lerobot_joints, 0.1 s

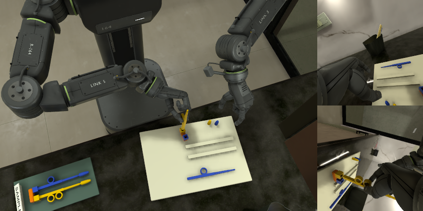R joints 88 27 -98 122 14 -52 11, 503 73 118, 88 6 -46, -5 100 3, 0, tips 13 31 104, 13 47 105, 6 37 56, -8 35 49, -18 34 44. L joints 125 55 -125 120 61 -57 98, 543 200 140, 16 -25 -96, -95 -30 -8, 36, tips 13 -6 104, 12 -72 105, 5 -36 62, -8 -34 56, -18 -33 50. Torso joints 659. Base. Camera 764 -100 898, -38 14 -91, 32 95 0
{"right_j1.pos": 88.2, "right_j2.pos": 27.3, "right_j3.pos": -98.2, "right_j4.pos": 122.4, "right_j5.pos": 14.4, "right_j6.pos": -51.9, "right_j7.pos": 11.2, "right_grip.pos": 0, "right_thumb_x.pos": 13.0, "right_thumb_y.pos": 31.1, "right_thumb_z.pos": 103.8, "right_index_x.pos": 13.5, "right_index_y.pos": 47.5, "right_index_z.pos": 104.9, "right_middle_x.pos": 5.6, "right_middle_y.pos": 37.0, "right_middle_z.pos": 55.5, "right_ring_x.pos": -8.1, "right_ring_y.pos": 34.9, "right_ring_z.pos": 49.3, "right_little_x.pos": -18.2, "right_little_y.pos": 34.1, "right_little_z.pos": 44.4, "left_j1.pos": 125.3, "left_j2.pos": 55.5, "left_j3.pos": -124.5, "left_j4.pos": 120.1, "left_j5.pos": 61.2, "left_j6.pos": -56.9, "left_j7.pos": 97.6, "left_grip.pos": 44, "left_thumb_x.pos": 12.7, "left_thumb_y.pos": -6.3, "left_thumb_z.pos": 104.4, "left_index_x.pos": 12.5, "left_index_y.pos": -72.4, "left_index_z.pos": 105.3, "left_middle_x.pos": 5.5, "left_middle_y.pos": -36.4, "left_middle_z.pos": 62.3, "left_ring_x.pos": -8.4, "left_ring_y.pos": -33.5, "left_ring_z.pos": 55.8, "left_little_x.pos": -17.8, "left_little_y.pos": -32.5, "left_little_z.pos": 49.9, "t1.pos": 659.4, "forward.pos": 0.0, "left.pos": 0.0, "turn_left.pos": 0.0}

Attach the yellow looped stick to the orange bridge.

{"right_j1.pos": 86.9, "right_j2.pos": 27.5, "right_j3.pos": -98.5, "right_j4.pos": 122.2, "right_j5.pos": 12.8, "right_j6.pos": -51.1, "right_j7.pos": 11.4, "right_grip.pos": 0, "right_thumb_x.pos": 13.9, "right_thumb_y.pos": 36.6, "right_thumb_z.pos": 102.2, "right_index_x.pos": 14.0, "right_index_y.pos": 42.3, "right_index_z.pos": 103.0, "right_middle_x.pos": 5.5, "right_middle_y.pos": 37.0, "right_middle_z.pos": 55.4, "right_ring_x.pos": -8.2, "right_ring_y.pos": 35.0, "right_ring_z.pos": 49.2, "right_little_x.pos": -18.1, "right_little_y.pos": 34.1, "right_little_z.pos": 44.3, "left_j1.pos": 125.3, "left_j2.pos": 55.5, "left_j3.pos": -124.5, "left_j4.pos": 120.1, "left_j5.pos": 61.2, "left_j6.pos": -57.0, "left_j7.pos": 97.6, "left_grip.pos": 44, "left_thumb_x.pos": 12.6, "left_thumb_y.pos": -6.4, "left_thumb_z.pos": 104.4, "left_index_x.pos": 12.4, "left_index_y.pos": -72.6, "left_index_z.pos": 105.3, "left_middle_x.pos": 5.5, "left_middle_y.pos": -36.3, "left_middle_z.pos": 61.9, "left_ring_x.pos": -8.5, "left_ring_y.pos": -33.5, "left_ring_z.pos": 55.7, "left_little_x.pos": -17.7, "left_little_y.pos": -32.5, "left_little_z.pos": 50.1, "t1.pos": 659.4, "forward.pos": 0.0, "left.pos": -0.1, "turn_left.pos": 0.0}
